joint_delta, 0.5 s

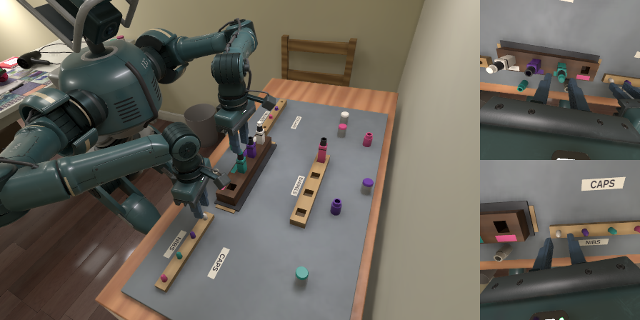R joints 111 47 -110 109 -78 82 49, 431 -202 73, -1 -1 -100, 17 -99 0, 28. L joints 102 7 -87 79 101 -97 -113, 462 -28 146, 0 1 -100, -9 -100 -1, 32. Torso joints 292. Base. Camera 752 -512 604, -39 63 -67, 89 43 -11

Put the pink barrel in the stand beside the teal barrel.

R490497497502491489506500 L503544476418444532396506 B500500500
